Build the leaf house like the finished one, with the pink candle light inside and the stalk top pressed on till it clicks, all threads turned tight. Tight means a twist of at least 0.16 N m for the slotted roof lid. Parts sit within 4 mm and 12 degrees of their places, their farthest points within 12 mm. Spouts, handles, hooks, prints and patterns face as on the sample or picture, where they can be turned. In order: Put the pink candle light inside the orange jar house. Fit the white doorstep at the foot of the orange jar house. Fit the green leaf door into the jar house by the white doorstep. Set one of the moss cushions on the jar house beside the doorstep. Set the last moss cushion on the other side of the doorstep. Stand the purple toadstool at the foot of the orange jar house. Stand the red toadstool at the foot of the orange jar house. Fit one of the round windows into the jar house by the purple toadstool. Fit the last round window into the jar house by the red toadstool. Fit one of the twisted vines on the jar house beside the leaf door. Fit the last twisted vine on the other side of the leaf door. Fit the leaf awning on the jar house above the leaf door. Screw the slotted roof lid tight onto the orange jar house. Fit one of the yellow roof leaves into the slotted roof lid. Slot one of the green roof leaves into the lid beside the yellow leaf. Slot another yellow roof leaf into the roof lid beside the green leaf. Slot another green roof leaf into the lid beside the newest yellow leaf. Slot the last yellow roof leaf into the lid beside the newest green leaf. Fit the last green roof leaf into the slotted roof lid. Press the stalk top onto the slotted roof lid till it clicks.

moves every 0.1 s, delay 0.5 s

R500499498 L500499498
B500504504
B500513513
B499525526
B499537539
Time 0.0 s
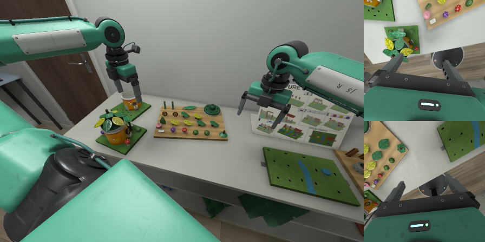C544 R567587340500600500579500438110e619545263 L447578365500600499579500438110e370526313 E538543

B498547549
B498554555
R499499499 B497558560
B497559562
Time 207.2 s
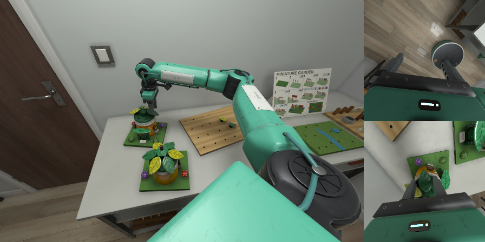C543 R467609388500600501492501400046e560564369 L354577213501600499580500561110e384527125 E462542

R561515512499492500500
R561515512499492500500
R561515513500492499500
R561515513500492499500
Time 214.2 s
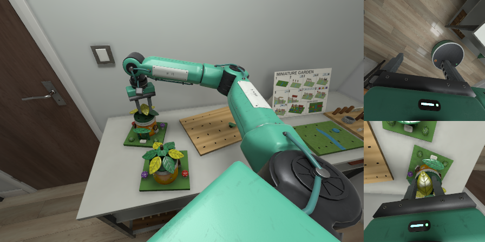C543 R455606376500600500409500459040e548563370 L354577213501600499580500561110e385526125 E462542

R502499499500500500500
hold
hold
R501499500
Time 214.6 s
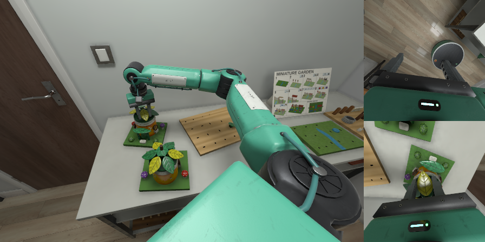C543 R454611376499600500409499459040e548565370 L354577213501600499580500561110e384526125 E462542

hold
hold
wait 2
R502499500
R503499500
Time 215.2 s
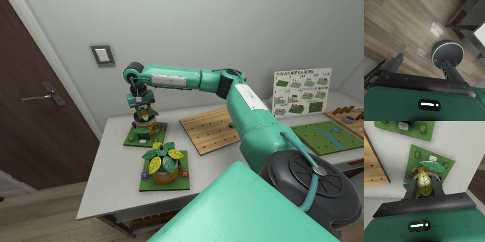C543 R454611376499600500409500459040e548565370 L354577213501600499580500561110e384526125 E462542

hold
hold
hold
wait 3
R501500500
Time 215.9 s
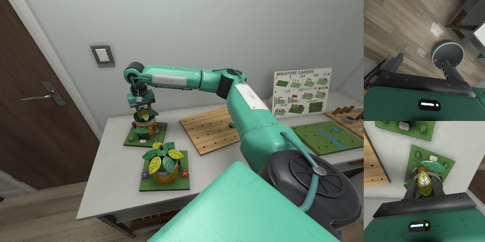C543 R455611376499600500409500459040e548565370 L354577213501600499580500561110e384526125 E462542

R500501501
R500502501
R501502500
R502503499
R502503500
R501504500
R501504500
R501504500
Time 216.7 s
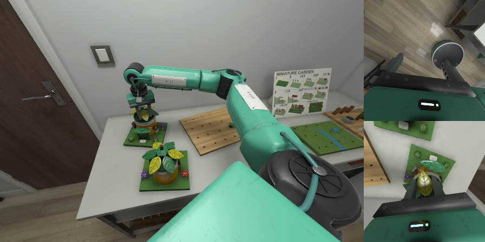C543 R454612376499600500409500459040e548566370 L354577213501600499580500561110e384526125 E462542

R501504500
R501504500
R501504500
R501503500
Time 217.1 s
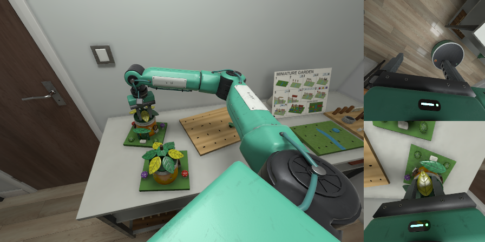C543 R454614377499600500409500459040e548566370 L354577213501600499580500561110e384526125 E462542

hold
R501502500
R501500500
R501499500
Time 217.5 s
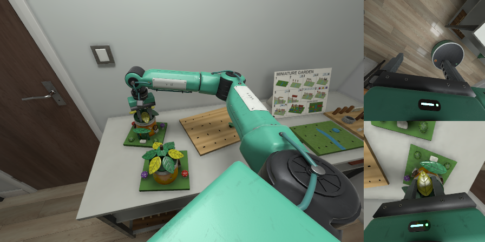C543 R454615377499600500409500459040e548567370 L354577213501600499580500561110e384526125 E462542

hold
hold
R501499500500500500510
R501499500500500500506
hold
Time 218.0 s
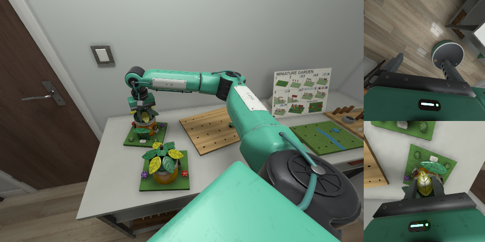C543 R454615377499600500409500459040e548567370 L353577213501600499580500561110e384526125 E462542

hold
hold
hold
R501492500
R503485500
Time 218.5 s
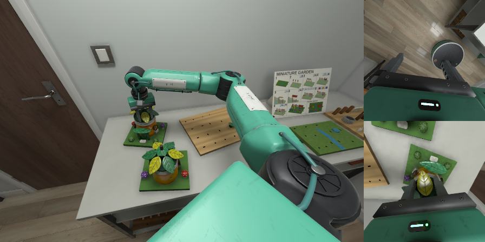C543 R454615377500600500409500459046e548567370 L354577213501600499580500561110e384526125 E462542

R512481501500496500500
R525481503500492500505
R541490506500486500500
R555502509500481500500
R560510510500479500500
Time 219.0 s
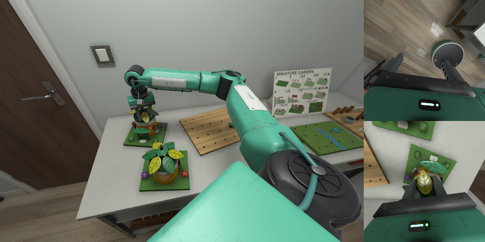C543 R455612377499600500409500459046e548566370 L354577213501600499580500561110e384526125 E462542

R560511510500479500500
R559512509500479500500
R558512509500480500500
R559512509500480500500e548498478
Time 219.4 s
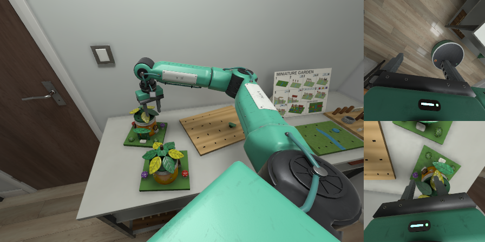C543 R471608379500600501419500442051e564565368 L354577213501600499580500561110e384526125 E462542

R559513509499479499500
R558512509500479499500
R558512509500479500500
R559512509500479500500
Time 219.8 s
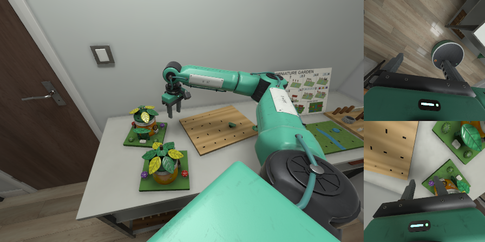C543 R497614383499600501441500419051e588566360 L353577213501600499580500561110e384526125 E462542

R559512509500479500500
R558512509500479500500
R557512509500479500500
R556513509500480500500
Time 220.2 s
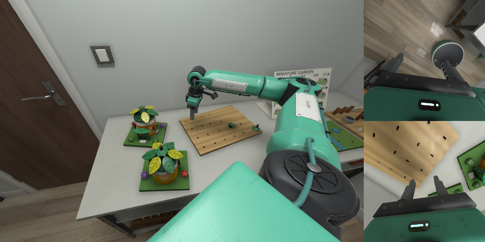C543 R522620388500600500470500405051e608566348 L353577213501600499580500561110e384526125 E462542

R554513508500481500500
R550513508501482500500
R546514507501483499500e513498483
R537514505500486499500
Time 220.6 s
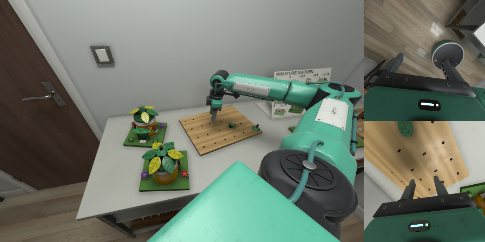C543 R545625391499600500497500400051e619564338 L353577213501600499580500561110e383526125 E462542

R527513504500490500500
R515511502500495500500
R505509500500498500500
R501505499
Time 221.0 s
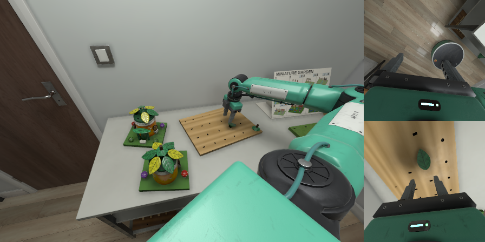C543 R570632396499600501528501404051e629561324 L353577213501600499580500561110e383526125 E462542

hold
hold
hold
hold
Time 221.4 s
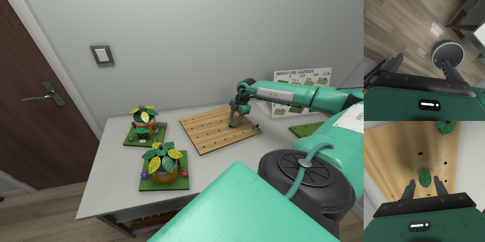C543 R578637397499600500538501407051e631560322 L353577213501600499580500561110e383526125 E462542

hold
R499499499
hold
R499499499
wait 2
R501504499
R501509499
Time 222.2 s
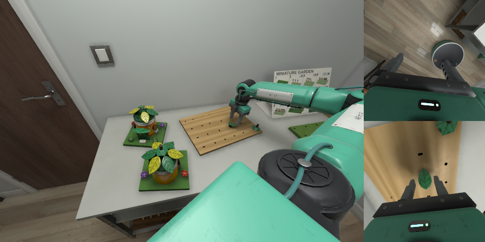C543 R578638397499600500538501407051e630560323 L353577213501600499580500561110e383526125 E462542

R500513499
R500515499
R500512499
R500507499
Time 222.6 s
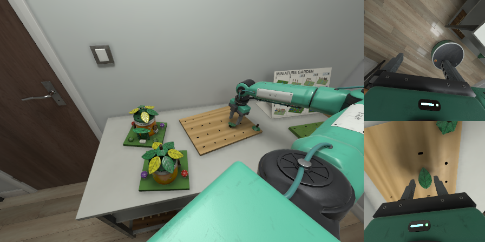C543 R578638397499600500538501407051e630560323 L353577213501600499580500561110e383526125 E462542

R501503499
hold
hold
R500498499501500500479
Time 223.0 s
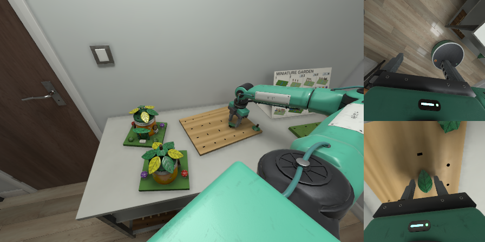C543 R578644397499600500538501407051e629560324 L353577213501600499580500561110e383526125 E462542

hold
R500499499500500500500
hold
hold
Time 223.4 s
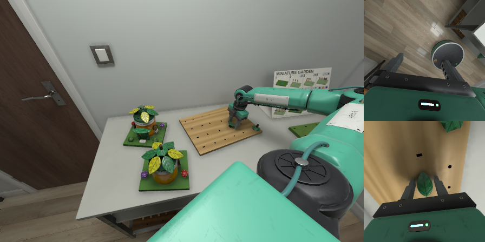C543 R578646397499600500538501407051e629561324 L353577213501600499580500561110e383526125 E462542

hold
R500494500
R500487500
R497478499500502500500
